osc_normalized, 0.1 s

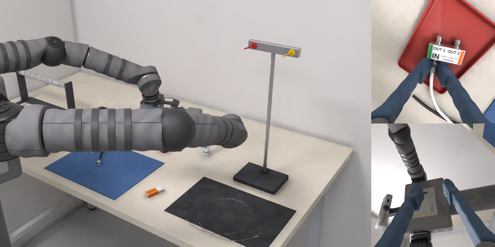R 488 -162 255, -53 85 1, -5 -1 -100, 36. L 723 91 19, 19 6 -98, -93 -30 -20, 10. Camera -255 -1172 886, 59 67 -46, 74 -67 -1

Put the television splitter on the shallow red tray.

[0.000, 0.000, 0.000, 0.000, 0.000, 0.000, 0.43, 0.004, 0.001, -0.001, 0.000, 0.000, 0.000, 0.67]
